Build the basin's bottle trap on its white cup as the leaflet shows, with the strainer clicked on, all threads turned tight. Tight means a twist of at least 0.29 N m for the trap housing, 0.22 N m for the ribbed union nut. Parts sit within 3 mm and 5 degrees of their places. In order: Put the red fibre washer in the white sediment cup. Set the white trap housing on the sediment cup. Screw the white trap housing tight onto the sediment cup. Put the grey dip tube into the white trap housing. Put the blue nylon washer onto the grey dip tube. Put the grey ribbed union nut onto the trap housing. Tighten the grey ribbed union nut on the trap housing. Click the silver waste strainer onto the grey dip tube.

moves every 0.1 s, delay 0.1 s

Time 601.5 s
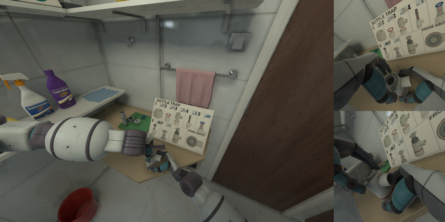C534 R475654347406531511512499599058t522519653i531596655m507598654e593649224 L473632348502600500512500401069t521487653i533398655m509397654e359558309

L501509500501487502500e518504515
L500502500501496501500
L500501500
hold
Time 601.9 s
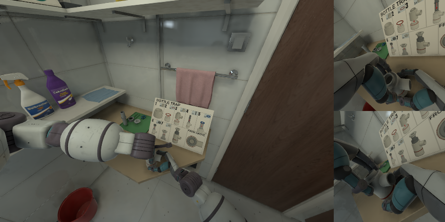C534 R475654347406531512512499599058t522519653i531596655m507598654e594649224 L474635348501600501529501404069t521487653i533398655m509397654e367560315

hold
Lt500498500i500501500
L500500501499501500500t500495500i500504500m500504500
Lt500495500i500505500m500505500
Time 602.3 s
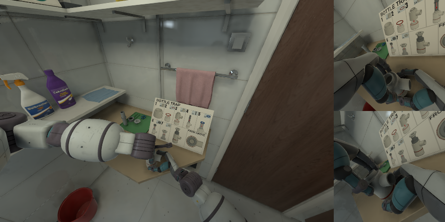C534 R475654347406531511512499599058t522519653i531596655m507598654e593649224 L474635348500600501529501404068t521486653i533398655m509397654e367560316

L500500501500501500500t500495500i500505500m500505500
L500501500500502500500t500501500i500505500m500505500
L500501500500504500500i501500500m500505500
L500500500500510500500m500504500
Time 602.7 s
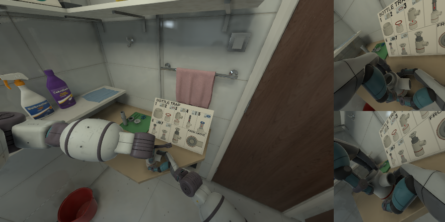C534 R475654347406531511512499599058t522519653i531596655m507598654e593649224 L474635348500600500526500404060t521484653i533403655m509404654e367560315

L500500500500519500500m500504500
L500500500500531500500t500493500i499504500m500502500e473485478
L500501499500540499500t501479498i499511499m500508498
L501500499499544498500t502468494i498517497m500513496e468480469
